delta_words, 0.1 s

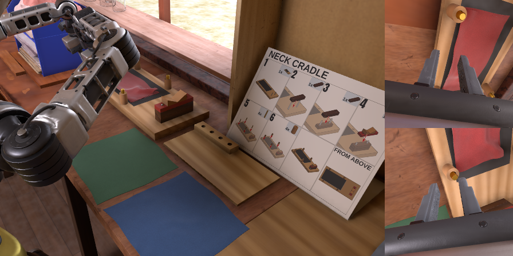R -254 497 1035, 23 96 17, 76 -28 59, 30. L -351 497 1159, 22 96 17, 76 -28 59, 30. Base. Camera 1517, 1 56 83, 100 -1 0

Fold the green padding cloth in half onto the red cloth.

R left 2 down 1 near 35 tipnear 3 tipleft 3 open 3 L left 1 down 2 near 34 tipnear 2 tipleft 3 open 4
